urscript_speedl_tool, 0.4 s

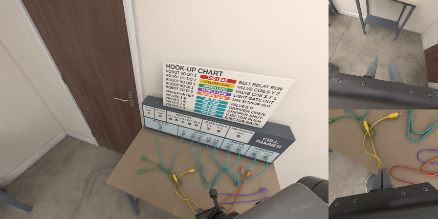R 158 713 155, -22 89 40, 94 9 32, 2. L -624 586 -254, -63 73 25, 37 0 93, 30. Base. Head -21 40. Camera 1627, 0 64 77, 100 0 0

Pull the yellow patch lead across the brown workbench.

speedl(in_tool([-0.118, 0.129, 0.000, -0.21, -0.19, 0.05]), a=5) # right
rq_move(255) # right
speedl(in_tool([0.000, 0.000, 0.000, 0.00, 0.00, 0.00]), a=5) # left
rq_move(186) # left
set_base([0.000, 0.000, 0.000])
set_head([0.00, 0.00])
